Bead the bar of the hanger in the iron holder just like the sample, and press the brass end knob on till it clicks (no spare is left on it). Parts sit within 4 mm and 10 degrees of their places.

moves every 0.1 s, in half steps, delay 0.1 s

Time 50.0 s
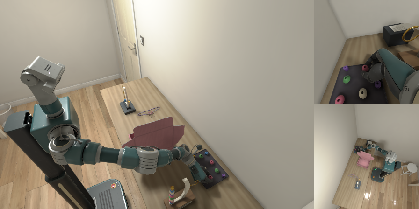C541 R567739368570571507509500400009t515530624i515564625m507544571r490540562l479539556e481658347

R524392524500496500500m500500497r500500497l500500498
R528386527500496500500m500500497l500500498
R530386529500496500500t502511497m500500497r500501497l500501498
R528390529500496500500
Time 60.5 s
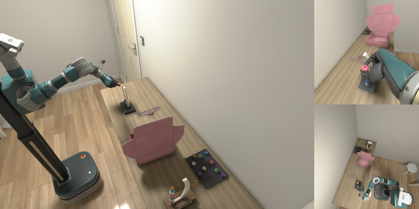C541 R413689540562571533547500412009t516530624i516563625m507545563r490543556l478542551e382617477

R519504513e505520504
R510504508
R505506504
R502506501
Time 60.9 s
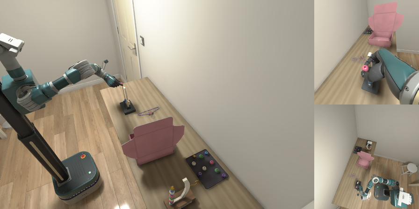C541 R417690542562571534548500412009t516530624i516563625m507545563r490543556l478542551e383621477

R503508499
R503508499
R503508499
R500506500
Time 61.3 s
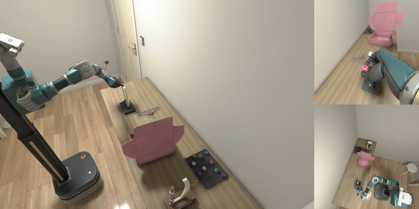C541 R418692542562571534548500412009t517530624i516563625m507545563r490543556l478542551e384622477

R498506499
R496506499
hold
hold
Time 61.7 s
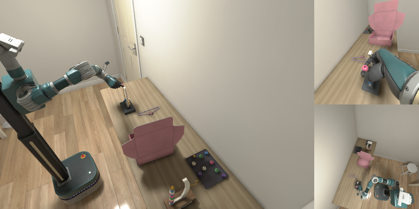C541 R418693542562571534548500412009t517530624i516563625m507545563r490543556l478542551e384623477

hold
R496518501e506524502
R497540501e511550504
R497568501
R497578501t499513496i501489497
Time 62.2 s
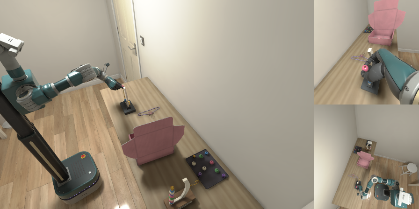C541 R418698542562571534548500412009t517530624i516563625m507545563r490543556l478542551e385627477

R494586500e504576512
R494586500e504582506
R497586497
R496580499
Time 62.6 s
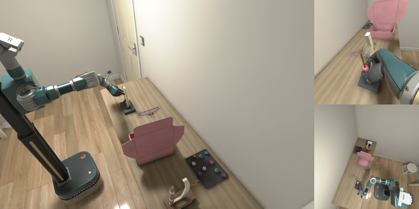C541 R418715542562571534547500412009t515530624i515564625m507545563r490543556l478542551e386641479

R496564501e492556510
R496548501e496552501
R498526499e499536497
Re499514497
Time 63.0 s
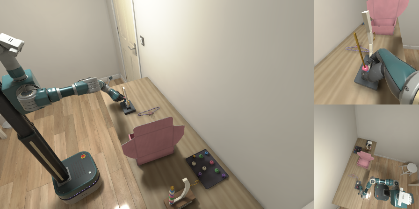C541 R417728543562571534548500412009t515530624i515564625m507545563r490543556l478542551e385654481

hold
hold
hold
hold
R498500499t501509498i502491498
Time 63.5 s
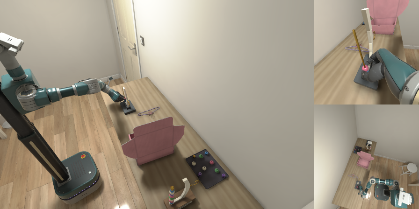C541 R417728542562571534548500412009t515530624i515564625m507545563r490543556l478542551e385654480

Rt500503499i500497499
Rt500499500i500501500
Rt500499500i500502500
Rt500499500i500502500
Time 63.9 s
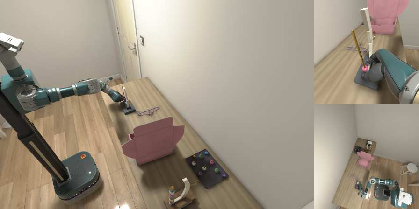C541 R418728542562571534548500412012t515528624i515564625m507545563r490543556l478542551e385654480

Rt500499500i500503500
Rt500497500i500504500
R496500501t500497500
R478494490
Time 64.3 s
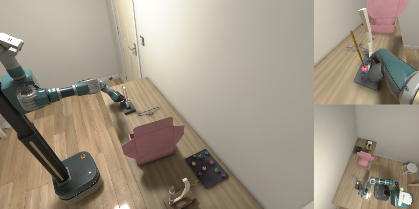C541 R418728542562571534548500412016t515526624i515568625m507545563r490543556l478542551e385654480

R458488481m500499504r500498503l500499503
R452476474i500501500m500499506r500497504
R460468475t500499500r500498506l501498506
R472452477m499500506
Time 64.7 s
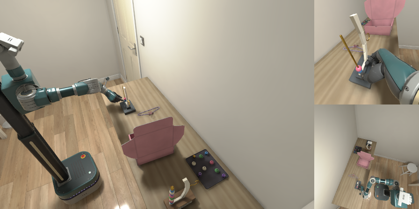C541 R411725538562570534548501412018t515524624i515570625m507544567r490541559l478541554e386652479

R481436476m499500505l500500503
R490414475m500500502r500500502l500500502
R499400472m500500502r500500502l500500502
R507388475m500500502r500500502e508410467
